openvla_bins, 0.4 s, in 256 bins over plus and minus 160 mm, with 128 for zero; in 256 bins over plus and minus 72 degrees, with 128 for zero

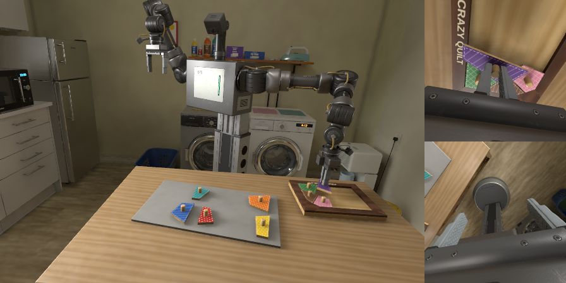R -273 -352 1215, -4 95 32, -75 -24 62, 110. L 471 167 1029, -4 95 32, -5 32 -95, 14. Base. Camera 543, 5 -95 -32

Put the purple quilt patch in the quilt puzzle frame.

128 128 128 128 128 128 255 128 144 133 128 129 128 1 128 128 128
